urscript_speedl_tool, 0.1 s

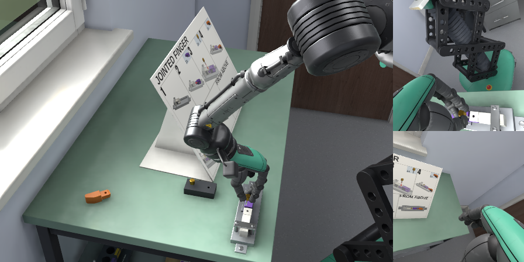R 338 379 1056, 0 100 0, -58 0 81, 96, tips 15 -12 123, 21 106 124, 4 106 125, -13 107 122, -28 104 102. L 122 701 698, 1 100 0, -94 1 -34, 2, tips 15 -37 124, 24 -54 127, 6 -53 125, -10 -42 56, -22 -42 51. Base. Camera 779, 1 61 80, 100 -2 0

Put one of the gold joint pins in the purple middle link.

speedl(in_tool([0.000, 0.000, 0.000, 0.00, 0.00, 0.00]), a=5) # right
rq_move(0) # right
set_thumb([0.000, 0.000, 0.000]) # right
set_index([0.000, 0.000, 0.000]) # right
set_middle([0.000, 0.000, 0.000]) # right
set_ring([0.000, 0.000, 0.000]) # right
set_little([0.000, 0.000, 0.000]) # right
speedl(in_tool([0.008, -0.002, 0.007, 0.00, 0.00, 0.00]), a=5) # left
rq_move(255) # left
set_thumb([0.000, 0.000, 0.000]) # left
set_index([0.000, 0.000, 0.000]) # left
set_middle([-0.002, -0.011, 0.008]) # left
set_ring([0.000, 0.000, 0.000]) # left
set_little([0.000, 0.000, 0.000]) # left
set_base([0.000, 0.000, 0.00])
